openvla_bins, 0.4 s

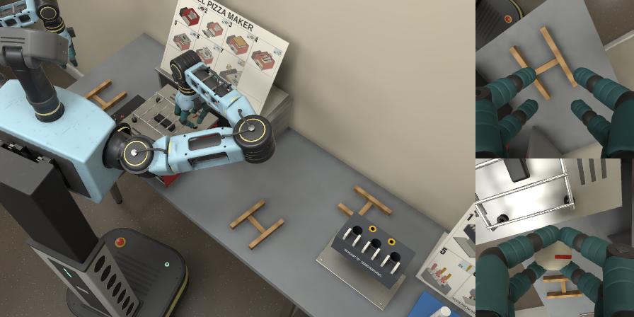R -138 -123 1435, 0 57 82, 83 -46 32, 0, tips 22 -3 124, 19 11 129, -19 12 129, -19 -15 130. L -575 -338 1593, -1 54 84, -31 -80 51, 34, tips 19 25 131, 19 -25 131, -19 -25 131, -19 25 131. Base. Camera 2237, 1 -54 -84

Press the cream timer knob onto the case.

57 106 137 128 115 109 0 128 128 128 128 128 128 128 128 128 128 128 128 128 128 128 128 128 128 80 128 128 128 128 128 128 128 128 128 128 128 128 128 128 128
